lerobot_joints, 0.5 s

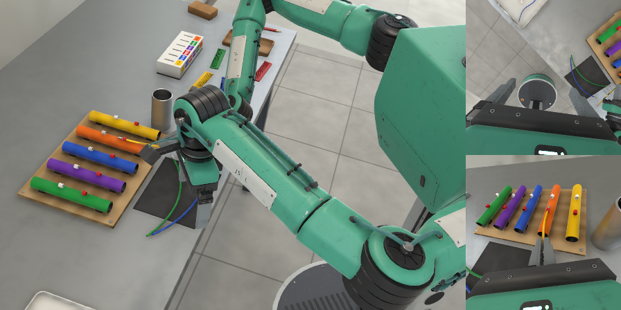R joints 84 61 -116 122 10 -69 -73, 594 -338 61, 79 -21 -58, -27 -96 -1, 4. L joints 96 17 -85 81 94 -97 65, 633 23 250, 0 0 -100, 0 -100 0, 110. Torso joints 661. Camera 866 660 994, -31 -67 -68, -94 32 12
{"right_j1.pos": 84.0, "right_j2.pos": 61.2, "right_j3.pos": -116.0, "right_j4.pos": 122.2, "right_j5.pos": 10.0, "right_j6.pos": -69.3, "right_j7.pos": -73.4, "right_grip.pos": 3, "left_j1.pos": 95.5, "left_j2.pos": 16.9, "left_j3.pos": -85.1, "left_j4.pos": 81.1, "left_j5.pos": 94.2, "left_j6.pos": -97.3, "left_j7.pos": 64.7, "left_grip.pos": 100, "t1.pos": 661.0}

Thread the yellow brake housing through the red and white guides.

{"right_j1.pos": 85.5, "right_j2.pos": 62.0, "right_j3.pos": -115.8, "right_j4.pos": 120.2, "right_j5.pos": 14.2, "right_j6.pos": -65.2, "right_j7.pos": -76.9, "right_grip.pos": 0, "left_j1.pos": 95.5, "left_j2.pos": 16.9, "left_j3.pos": -85.1, "left_j4.pos": 81.2, "left_j5.pos": 94.2, "left_j6.pos": -97.3, "left_j7.pos": 64.7, "left_grip.pos": 100, "t1.pos": 661.0}
